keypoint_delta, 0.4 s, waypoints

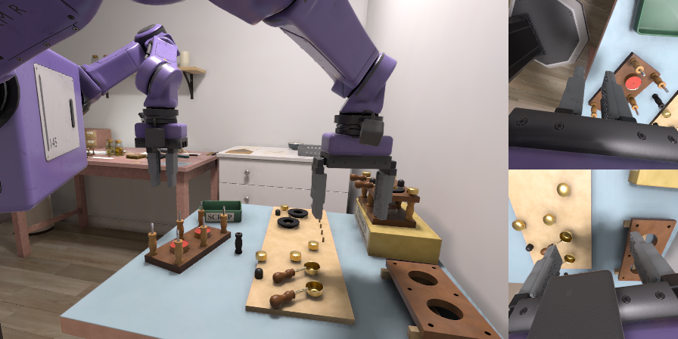R 158 150 430, 0 100 0, 100 0 3, 93. L -192 147 582, 0 100 0, 100 0 -6, 25. Base. Camera 263, 0 20 98, 100 -2 0

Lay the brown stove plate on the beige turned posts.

R589518419503502521500500475 L500500500 B500500500
